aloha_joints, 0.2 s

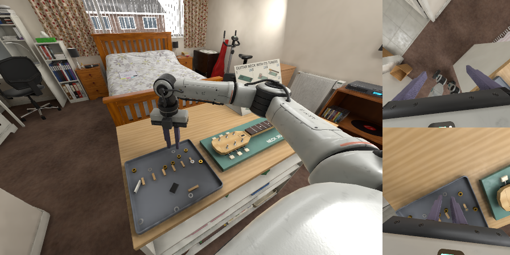R joints 87 36 -85 86 -93 94 89, 521 -198 54, -1 0 -100, -65 -76 1, 26. L joints 120 59 -102 99 -72 102 -92, 440 322 201, -1 0 -100, 74 -68 0, 128. Torso joints 365. Base. Camera 143 -46 466, 66 -42 -62, -54 -84 0
[2.097, 1.029, -1.778, 1.729, -1.263, 1.774, -1.609, 1.00, 1.513, 0.637, -1.476, 1.494, -1.617, 1.637, 1.558, 0.21, 0.365, 0.000, 0.000, 0.000]

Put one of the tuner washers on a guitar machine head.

[2.096, 1.029, -1.778, 1.729, -1.263, 1.774, -1.609, 1.00, 1.494, 0.634, -1.482, 1.500, -1.639, 1.608, 1.556, 0.21, 0.365, 0.000, 0.000, 0.000]
